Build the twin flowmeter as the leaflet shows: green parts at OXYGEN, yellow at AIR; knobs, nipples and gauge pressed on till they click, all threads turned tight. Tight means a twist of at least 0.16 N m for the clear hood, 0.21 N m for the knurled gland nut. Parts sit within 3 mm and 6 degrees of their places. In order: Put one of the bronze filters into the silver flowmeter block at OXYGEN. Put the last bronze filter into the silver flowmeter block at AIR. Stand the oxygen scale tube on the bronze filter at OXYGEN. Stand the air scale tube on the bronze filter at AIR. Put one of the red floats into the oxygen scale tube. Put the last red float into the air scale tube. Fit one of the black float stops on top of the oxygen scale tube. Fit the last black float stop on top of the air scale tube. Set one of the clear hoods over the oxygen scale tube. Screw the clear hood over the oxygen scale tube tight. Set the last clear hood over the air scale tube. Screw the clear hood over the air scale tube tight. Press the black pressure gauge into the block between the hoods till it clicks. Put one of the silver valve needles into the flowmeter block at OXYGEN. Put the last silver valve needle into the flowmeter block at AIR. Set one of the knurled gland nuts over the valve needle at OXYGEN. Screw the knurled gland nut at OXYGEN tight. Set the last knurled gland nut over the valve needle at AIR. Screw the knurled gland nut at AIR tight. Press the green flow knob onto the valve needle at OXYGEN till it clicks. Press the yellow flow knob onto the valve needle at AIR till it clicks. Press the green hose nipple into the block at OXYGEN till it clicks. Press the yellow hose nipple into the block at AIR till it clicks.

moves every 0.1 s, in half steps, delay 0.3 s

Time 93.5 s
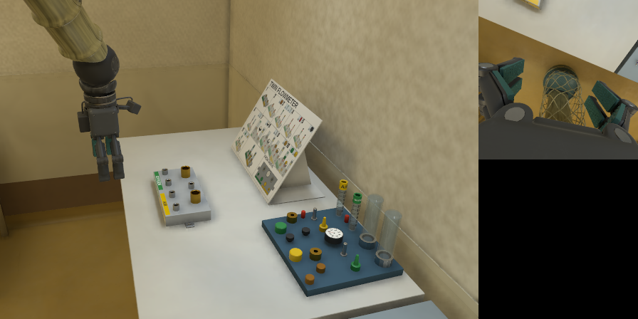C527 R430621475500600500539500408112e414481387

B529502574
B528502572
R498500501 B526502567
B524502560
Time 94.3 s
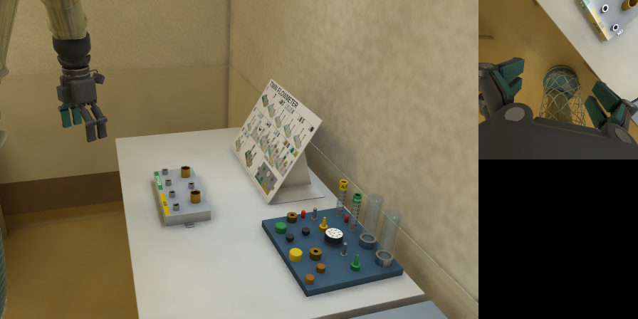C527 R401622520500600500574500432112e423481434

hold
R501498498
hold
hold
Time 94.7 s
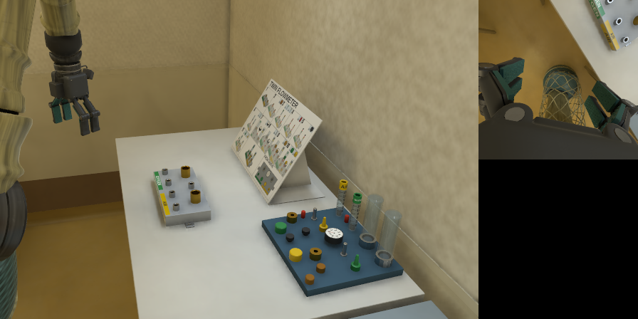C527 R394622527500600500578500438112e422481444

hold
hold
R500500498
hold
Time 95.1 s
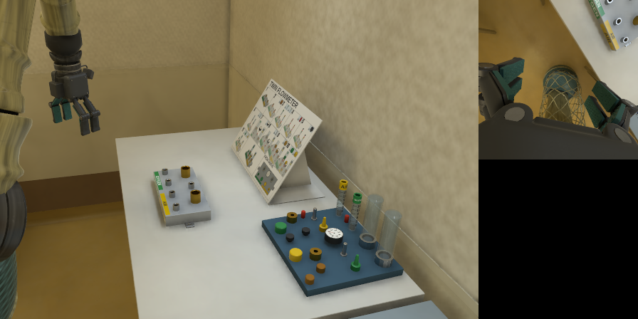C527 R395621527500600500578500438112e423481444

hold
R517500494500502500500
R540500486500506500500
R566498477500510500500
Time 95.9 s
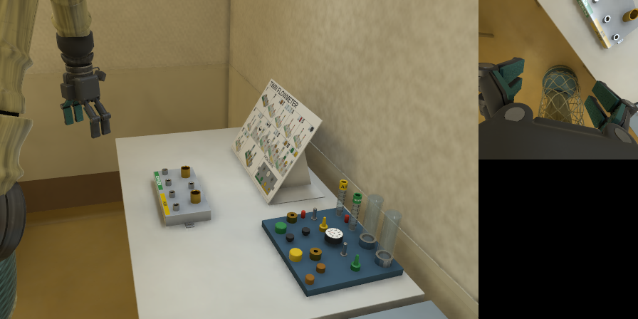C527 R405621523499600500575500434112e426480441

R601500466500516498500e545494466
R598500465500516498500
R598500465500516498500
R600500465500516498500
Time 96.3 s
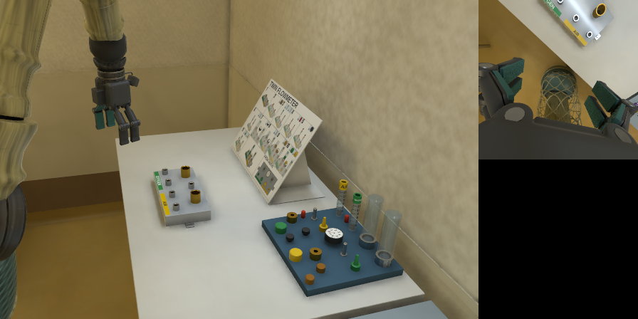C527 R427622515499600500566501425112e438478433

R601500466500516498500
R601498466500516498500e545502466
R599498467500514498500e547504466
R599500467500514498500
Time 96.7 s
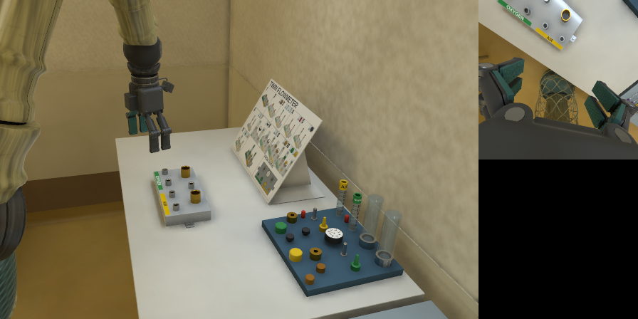C527 R449622507499600501556501417112e447477425

R601500466500516498500
R599498469500516498500
R599498469500516498500
R601500466498516499500e540510471
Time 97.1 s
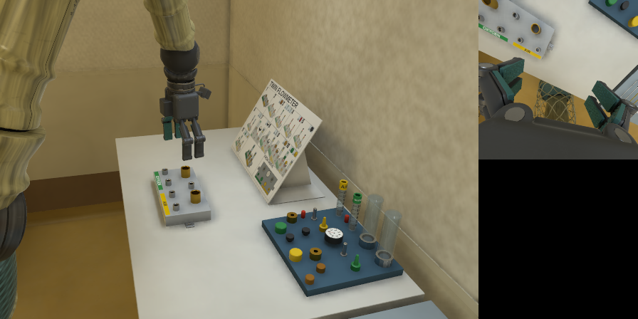C527 R471622499499600501546501411112e457478417

R601500466500516498500
R601500466500516498500
R599498467500516498500
R597498469500516498500e539516476
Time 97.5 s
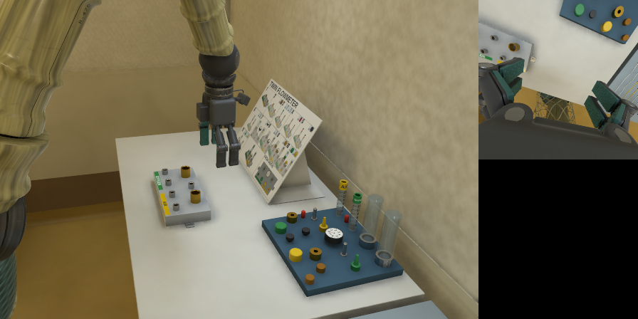C527 R493622491499600500535500406112e467480410

R599500469500516498500
R599502467500516498500
R595500468500514498500
R584498473500514498500
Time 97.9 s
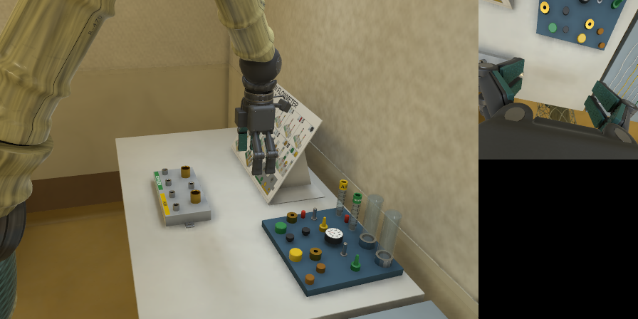C527 R515622483499600500524500403112e475483404

R573500478500512498500e530518488
R557508482500510498500
R546518484500510498500
R534524489
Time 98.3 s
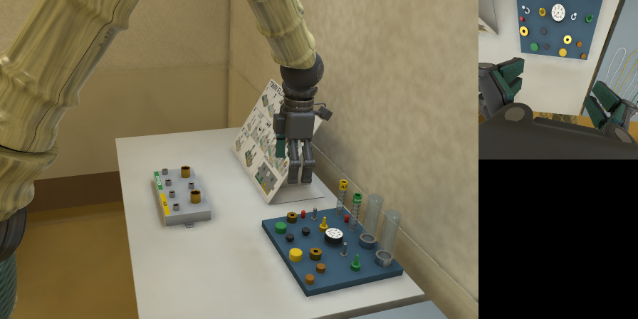C527 R535622476499600500513500401112e483487400

R523528494500502500500
R516534496500502500500
R511538495
R505532497
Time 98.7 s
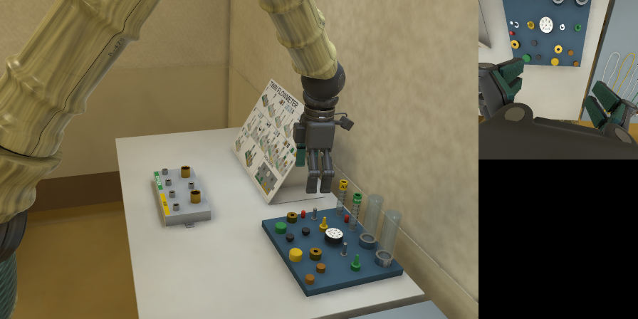C527 R545627472500600500507500400112e489491399

R500520500
R498508500
hold
hold
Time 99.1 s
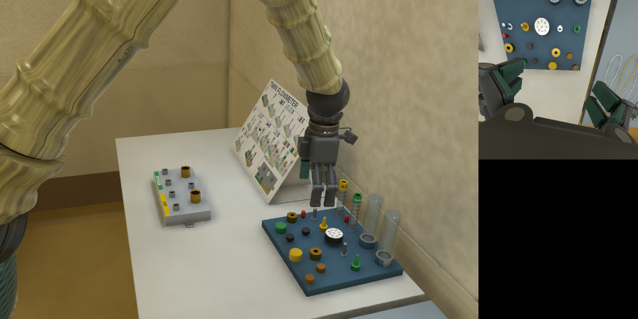C527 R547634472499600500506500400112e493495402

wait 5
R498498500500500500460
R498498500500500500460
R500500500500500500460
R500500500500500500460
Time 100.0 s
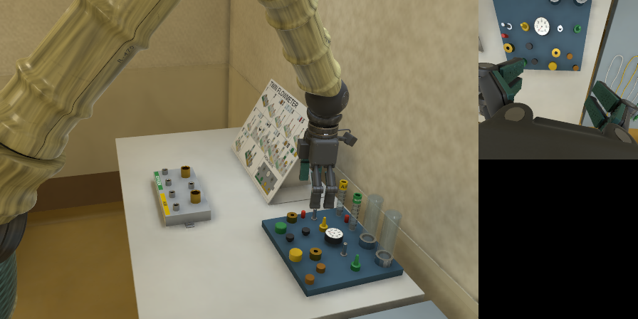C527 R547635472500600500506500400112e493495402

R500500500500500500468
hold
R498498500
hold
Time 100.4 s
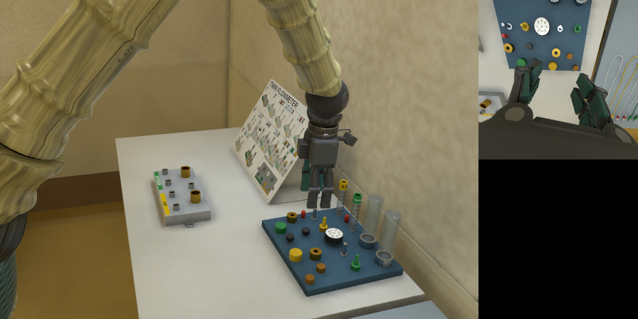C527 R547635472500600500506500400056e493495402

R498502500
R500514490500494500500
R498528476500486500500
R497548455500476500500e528518472
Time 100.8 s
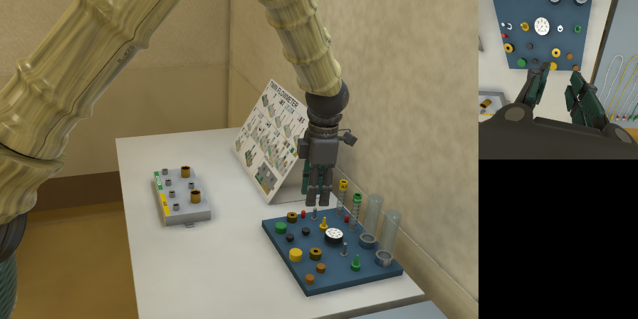C527 R547635472500600500506500400039e493495402

R496566443500470500500e537526466
R496574443500468500500e540532471
R496576450500468500500e538534480
R497570464500478500500e532532494
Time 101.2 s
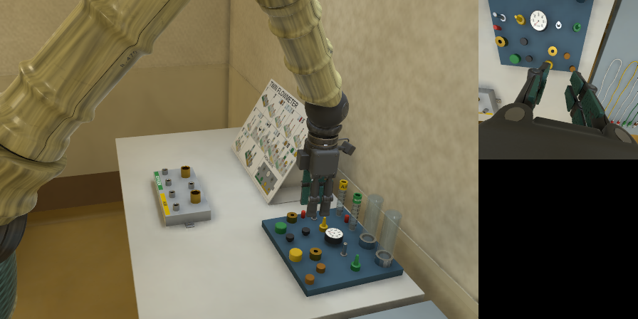C527 R547641466500600500517500401039e496497399

R496562476500488500500e527530510
R499552488e521526517
R499544494e515522519
R499530496e510516514
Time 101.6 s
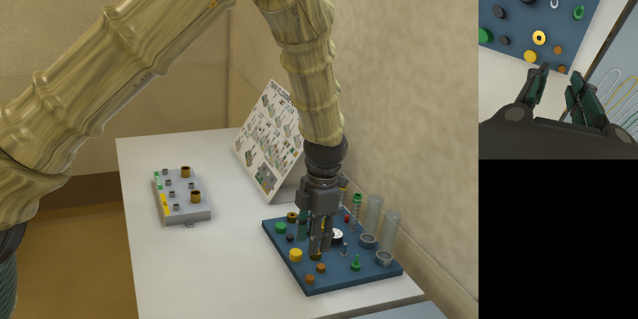C527 R546658455499600500538500407039e505505395

R498518499e506510509
R498508500e503504505
Re500502502
hold
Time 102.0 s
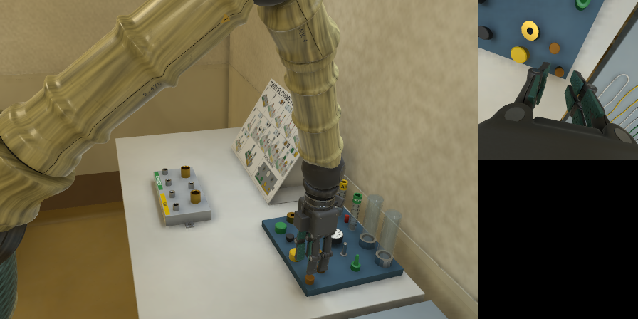C527 R546668453499600500540500408039e509510398

hold
hold
hold
hold
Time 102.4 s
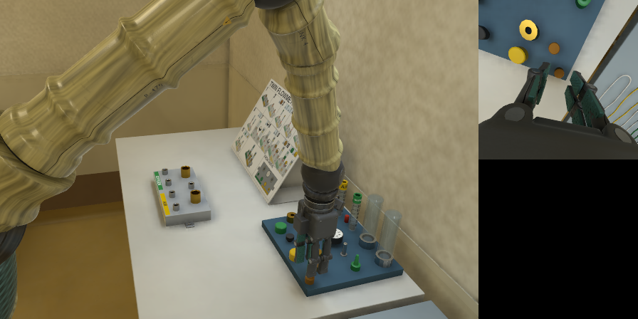C527 R546669453500600500540500408039e509510399

R498498500
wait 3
R500512500
R500526500
R502534500
R502532500
R500524500
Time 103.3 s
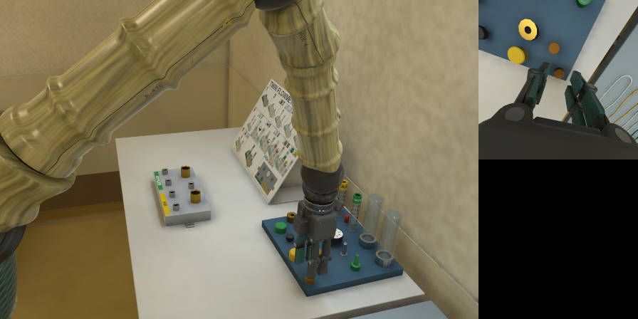C527 R546671453500600500540500408039e509511399

R498514500
R498506500
hold
hold
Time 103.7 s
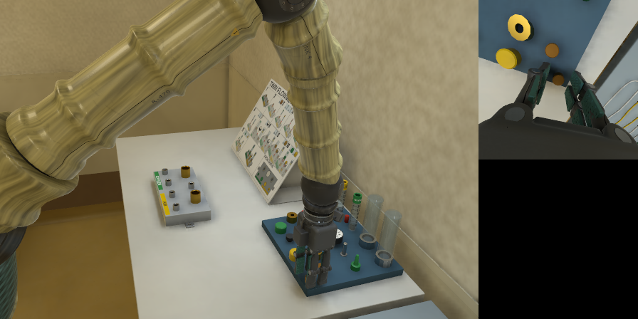C527 R546677453500600500540500408039e512515403

R498498500500500498475
hold
R498498500500500500500
hold
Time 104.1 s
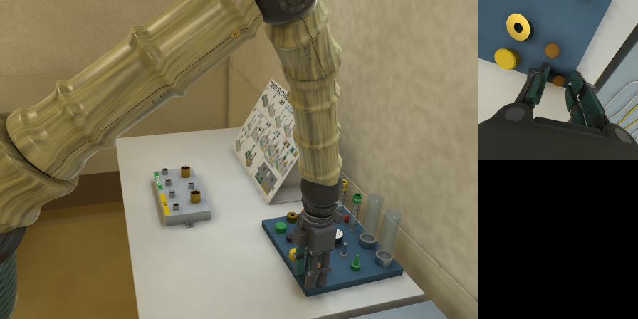C527 R546678453500600500540500408039e512516403

hold
hold
hold
R498482500
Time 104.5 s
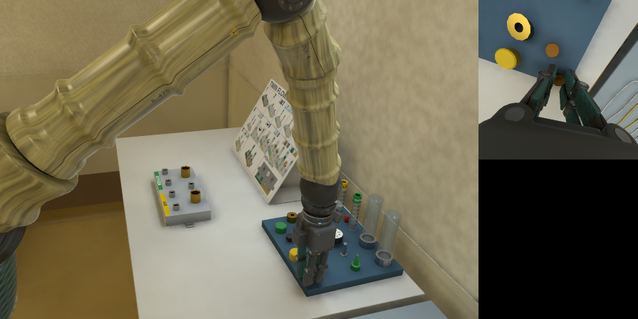C527 R546677453500600500540500408018e512515404

R498466500e493482479
R493462506
R487468516
R472478538
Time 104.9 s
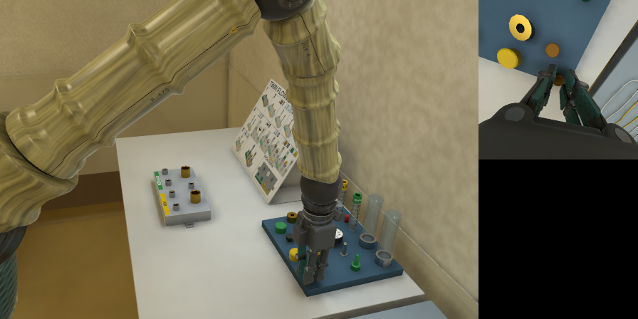C527 R546675453500600500540500408018e511515403

R457486560
R442492574
R436492582e469492564
R436490582e470496561
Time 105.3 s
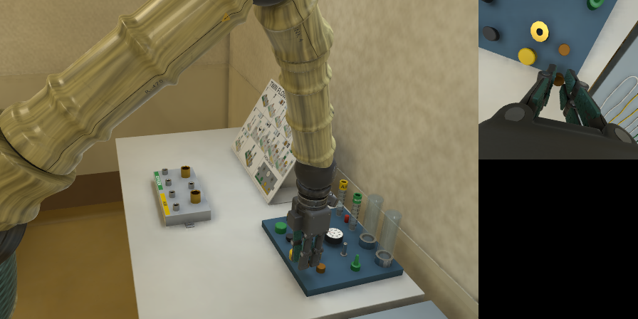C527 R542669459500600500540500408018e508510403

R437490584e468496562
R437492584e466498562
R435492586e464500561
R435490586e461500559
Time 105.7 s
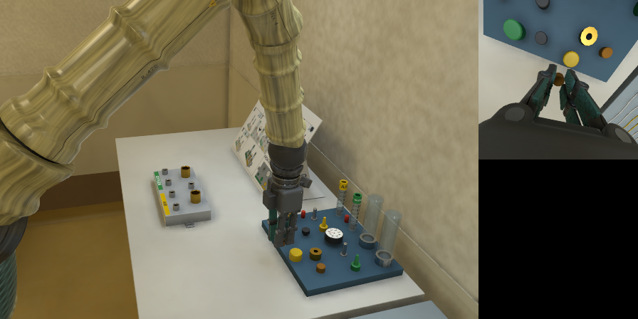C527 R529667477500600500539499408018e501508418

R437490584e461502559
R438492582e463504557
R437492584e462506555
R437492586e460508553
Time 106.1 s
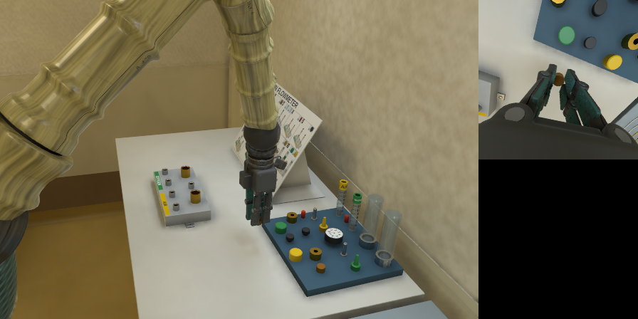C527 R515665496500600500539499408018e492508432

R437492586e460510553
R437490584e459510551
R437490584e459512550
R437492584e459516550
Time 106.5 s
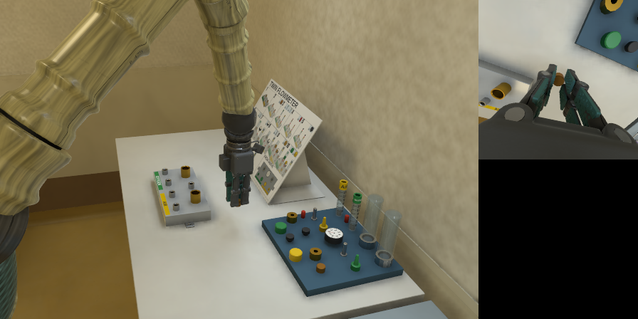C527 R501664515500600500540500408018e483509446

R437492584e458516548
R437492584e458518548
R437492584e458522548
R438492582e460522545
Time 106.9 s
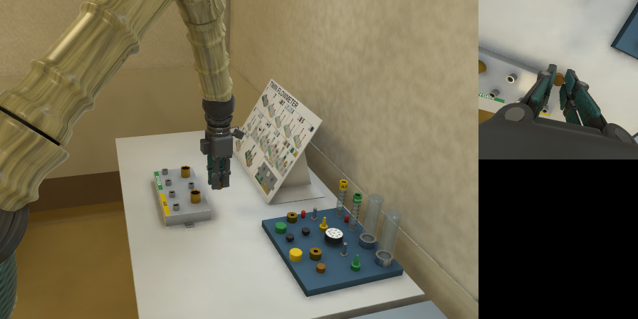C527 R488662534500600500540500408018e474512457

R441492579e459524543
R446494571e462524538
R453494561e469522533
R461494551e476518527
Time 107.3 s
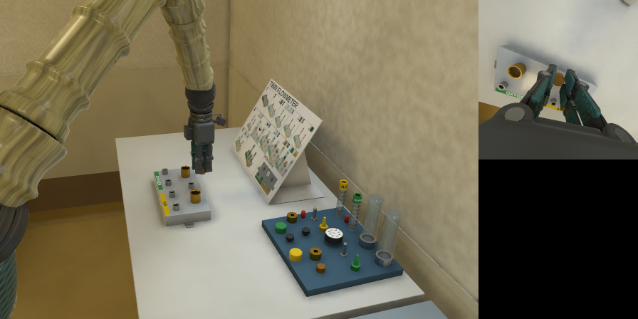C527 R474660553500600500540500408018e464516468

R469498541e477518524
R478504528e486516518
R484510518e493516514
R492514510
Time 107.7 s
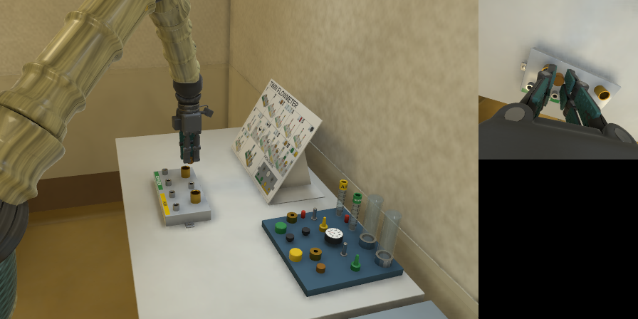C527 R464659566500600500540500408018e457521476

R497514505
R500508502
R500502500
hold
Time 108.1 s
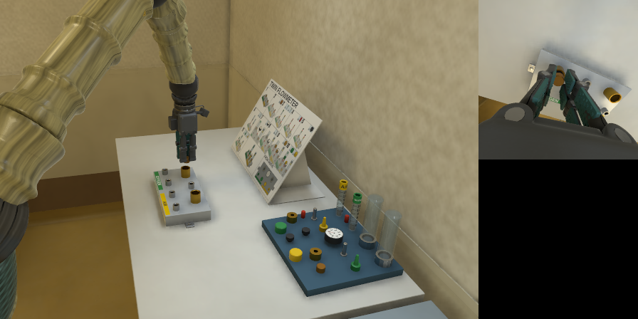C527 R462662570500600500540500408018e455525479

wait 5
R497508497
R494516493
R495518495
R498516499
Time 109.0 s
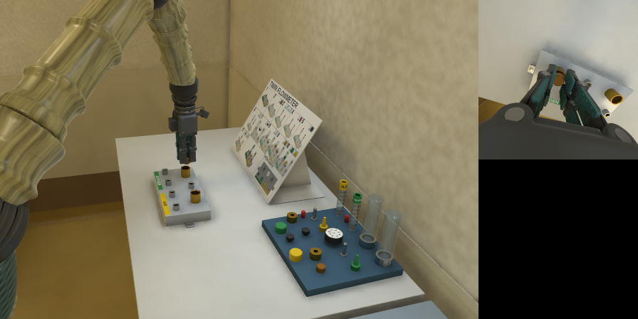C527 R462662570500600500540500408018e455525480

R500516500
R500514500
hold
hold
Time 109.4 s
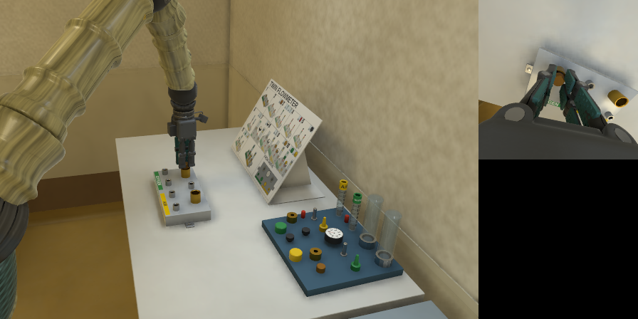C527 R461666569500600500540500408018e455527481

hold
R500500498500500500514
hold
hold
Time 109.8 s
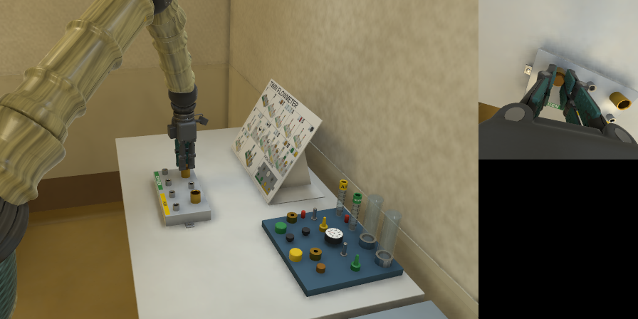C527 R461668569500600500540500408018e455528481

hold
hold
hold
R500486500
